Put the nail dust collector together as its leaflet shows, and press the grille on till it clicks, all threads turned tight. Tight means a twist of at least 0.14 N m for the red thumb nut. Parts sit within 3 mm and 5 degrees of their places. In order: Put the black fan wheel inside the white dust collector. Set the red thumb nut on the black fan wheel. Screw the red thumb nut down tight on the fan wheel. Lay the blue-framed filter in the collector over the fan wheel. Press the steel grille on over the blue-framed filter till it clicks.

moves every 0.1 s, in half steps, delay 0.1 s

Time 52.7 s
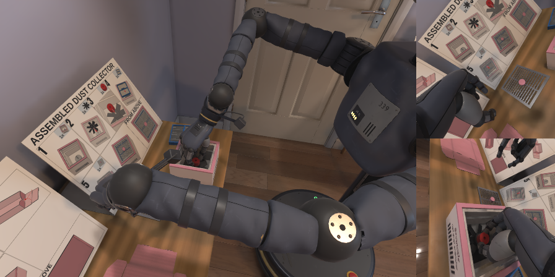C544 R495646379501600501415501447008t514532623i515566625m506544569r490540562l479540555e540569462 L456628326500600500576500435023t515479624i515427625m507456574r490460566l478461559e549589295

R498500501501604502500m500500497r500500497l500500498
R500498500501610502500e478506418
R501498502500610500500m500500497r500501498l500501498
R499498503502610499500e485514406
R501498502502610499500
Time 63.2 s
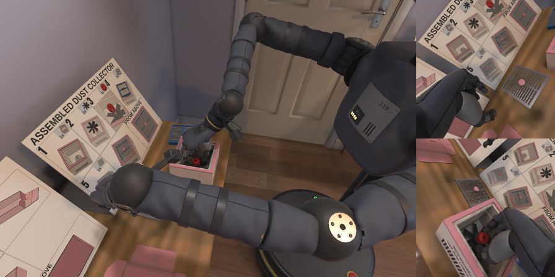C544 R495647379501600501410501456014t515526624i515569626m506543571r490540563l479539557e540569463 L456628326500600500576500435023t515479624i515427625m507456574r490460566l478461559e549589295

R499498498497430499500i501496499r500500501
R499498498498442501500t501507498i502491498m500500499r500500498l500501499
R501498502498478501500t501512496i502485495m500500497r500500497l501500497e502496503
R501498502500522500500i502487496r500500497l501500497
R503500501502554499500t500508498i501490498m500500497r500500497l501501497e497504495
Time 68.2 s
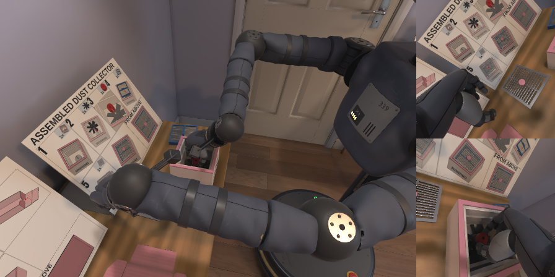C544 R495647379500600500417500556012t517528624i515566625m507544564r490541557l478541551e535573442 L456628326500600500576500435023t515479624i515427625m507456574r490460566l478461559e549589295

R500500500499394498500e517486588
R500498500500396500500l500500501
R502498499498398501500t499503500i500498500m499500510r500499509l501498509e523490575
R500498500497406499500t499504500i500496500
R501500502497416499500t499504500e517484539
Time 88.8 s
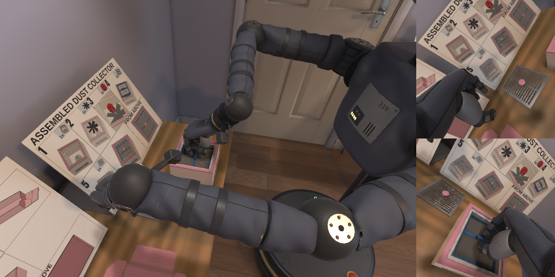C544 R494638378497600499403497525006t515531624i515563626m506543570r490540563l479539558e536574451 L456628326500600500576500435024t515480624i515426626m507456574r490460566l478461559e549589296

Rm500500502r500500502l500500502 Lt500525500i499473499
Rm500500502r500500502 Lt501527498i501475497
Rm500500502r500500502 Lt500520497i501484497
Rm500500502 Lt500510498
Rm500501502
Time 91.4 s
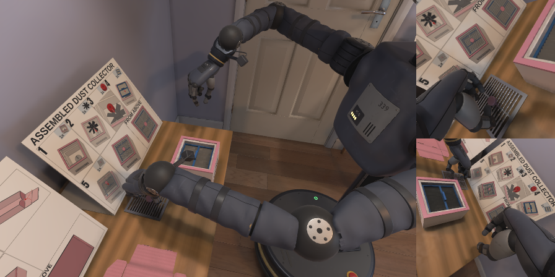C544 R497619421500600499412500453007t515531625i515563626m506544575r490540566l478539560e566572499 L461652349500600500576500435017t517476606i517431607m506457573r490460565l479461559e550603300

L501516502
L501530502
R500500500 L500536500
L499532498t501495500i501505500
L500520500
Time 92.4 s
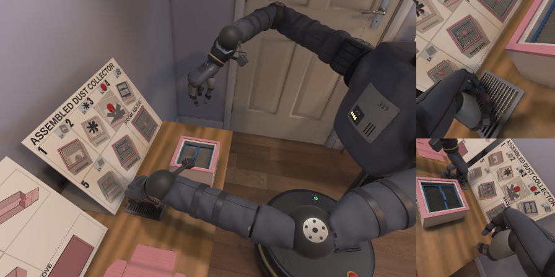C544 R497619421500600500412500453007t515531625i515563626m506544575r490540566l478539560e566572499 L461660349500600500576500435010t518471607i518437608m506456574r490460566l479461560e551607302

Lt500500499i500501499
Lt500498499i500502499m500500499r500500499l500500499
L502498499t500496497i500505497m500500497r500500497l500500497
L502476499t501494498i501505498l501500497
L500450500m500500497r500500497
L500420500t500495498i501507497m500500497r500500497l501499498
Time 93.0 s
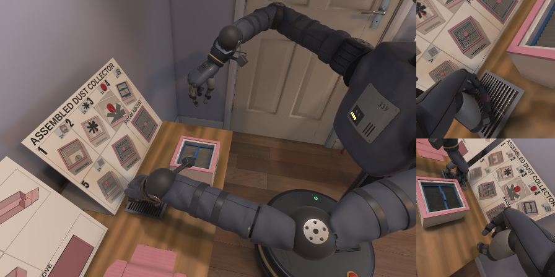C544 R497619421500600500412500453007t515531625i515563626m506544575r490540566l478539560e566572499 L461655349500600500576500435008t518470606i518438607m506456571r490460563l479461557e551605301

L504402502m500500497l501500498
L515398512500498500500t500495498m500500497r500500497l500500498e495450477
L530412526m500500497r500500497l500500498
L553444545500496500500
L572476559m500500497r500499497l500499498
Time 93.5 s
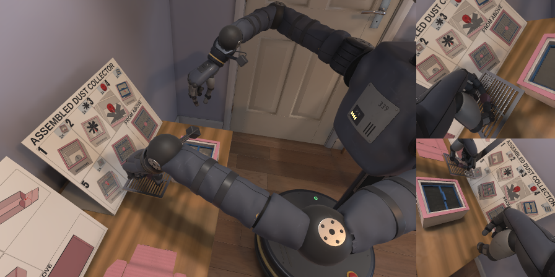C544 R497619421500600500412500453007t515531625i515563626m506544575r490540566l478539560e566571499 L467633354499600500577500436007t518469606i518438608m507456567r490460559l479460554e551595294

L578498567501496497500
L578506567501496497500m500500497l500499498
L580510569500496500500
L577510565500496500500m500499498r499499499l500499499
L567506555502496499500e499504506
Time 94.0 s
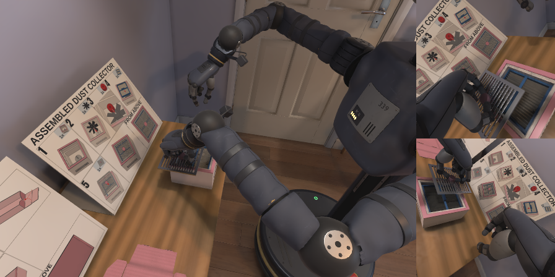C544 R497619421500600500412500453007t515531625i515563626m506544575r490540566l478539560e566571499 L488634372499600500580500439007t518469606i518438608m507456563r490459557l478459551e552599292

L548504541
L527502521r500498499
L509500506
hold
hold
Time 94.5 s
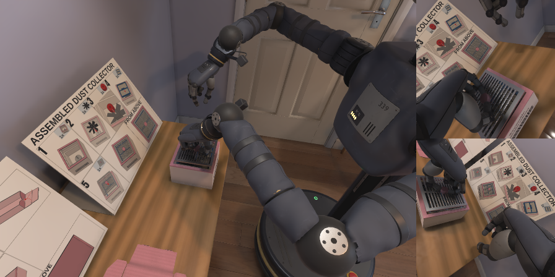C544 R497619421500600500412500453007t515531625i515563626m506544575r490540566l478539560e566571499 L495635378500600500580500440008t518469606i518438608m507455562r490457556l478458551e552599293

L496508500
L494518501499502503500
L496520500
L500516500
L502510499
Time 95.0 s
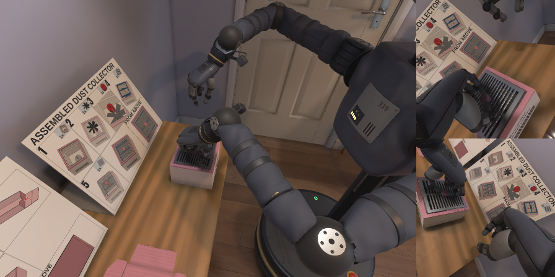C544 R497619421500600500412500453007t515531625i515563626m506544575r490540566l478539560e566571499 L494639378499600500580501439008t518469606i518438607m507455562r490457556l478458551e552601293

hold
hold
L499512498
L499520498
L499528498
L499536498
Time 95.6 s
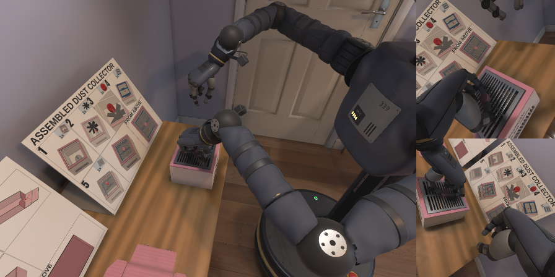C544 R498619421500600500412500453007t515531625i515563626m506544575r490540566l478539560e566571499 L494639378498600501580502439008t518469605i518438607m507455562r490457556l478458551e553602293

L499540498
L499544498
L499544498
L497540499
L497530499
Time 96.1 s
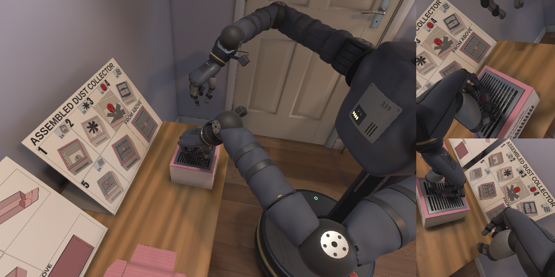C544 R498619421500600500412500453007t515531625i515563626m506544575r490540566l478539560e566571499 L494639378497600501580503440008t518469604i518437606m507455562r490457556l478458551e553602293

L497518499
L497506499
L499498498
L499492498
L500490500
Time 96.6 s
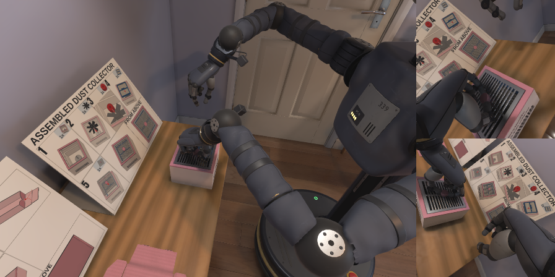C544 R497619422500600500412500453007t515531625i515563626m506544575r490540566l478539560e566572499 L494639378499600500580501439008t518469606i518438608m507455562r490457556l478458551e552601293

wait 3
L500496500t500497498i501504498
L500498500t500500499i500501500
Lt500502500i500498500
L499494498t500503500i500497500
L499482498t500504500i500496499
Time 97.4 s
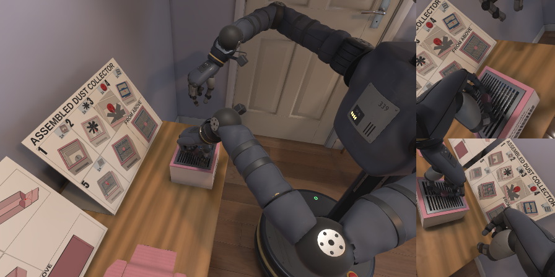C544 R497619421500600500412500453007t515531625i515563626m506544575r490540566l478539560e566571499 L494638378499600500580501439011t518471607i518436608m507455562r490457556l478458551e552601293

L501470494t499507500i499492500m500501503r500501502l500501501
L507454477499496498500t499505500m500501506r500504504l500500503e500470484
L512446455498490497500i499496500m500500507r500501505l500501504e509466461
L517456431501484497500m500500506r500501503e520478445
L521472415501480497500m500500505r500499504l501502505e530488435
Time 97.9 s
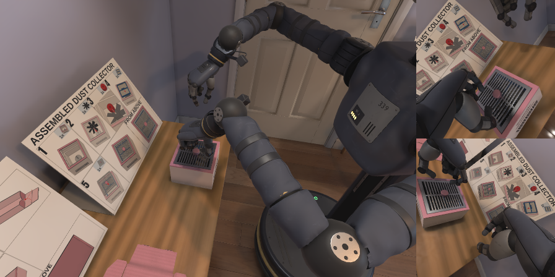C544 R497619421500600499412500453007t515531625i515563626m506544575r490540566l478539560e566571499 L496627371500600500583500444021t517478607i517428608m507456569r490459560l478459554e553595289

L522478409500478500500m500501504r500500504l501502503e537488430
L522478409500478500500l501501503
L522480409499478498500m500500502r500500502
L522482414499478498500l500500501
L518484426499482498500r500501501l500500501
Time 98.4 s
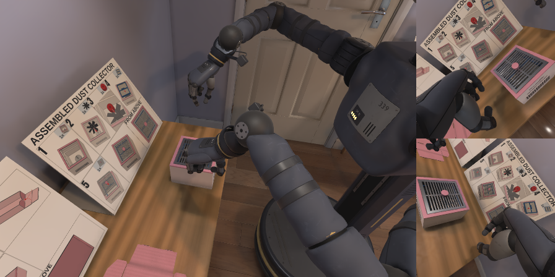C544 R497619421500600499412500453007t515531625i515563626m506544575r490540566l478539560e566571499 L502621347500600500592500462020t517478607i517428608m506456574r490459565l479461559e563593271

L515488444500486500500r500501501
L509492469
hold
hold
hold
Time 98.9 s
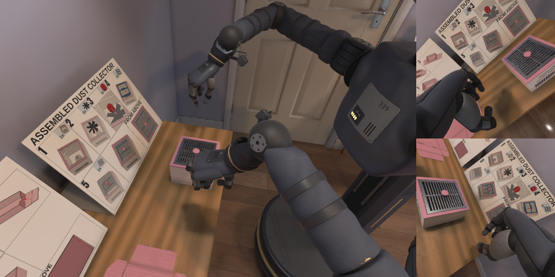C544 R497619421500600500412500453007t515531625i515563626m506544575r490540566l478539560e566571499 L504619337500600500595500470020t517478607i517428608m506456574r490460566l478461560e570592263

hold
hold
hold
hold
hold
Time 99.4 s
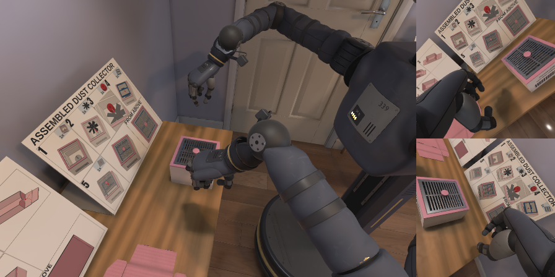C544 R497619421500600500412500453007t515531625i515563626m506544575r490540566l478539560e566571499 L504619337500600500595500470020t517478607i517428608m506456574r490460566l478461560e570591264

hold
hold
hold
hold
hold
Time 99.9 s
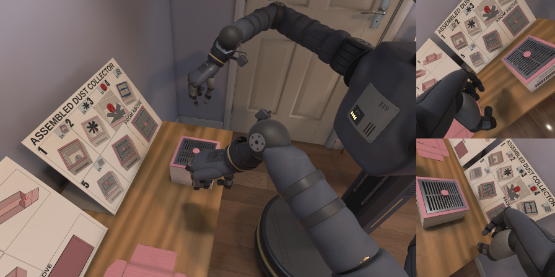C544 R497619421500600500412500453007t515531625i515563626m506544575r490540566l478539560e566571499 L504619337500600500595500470020t517478607i517428608m506456574r490460566l478461560e570591264

done
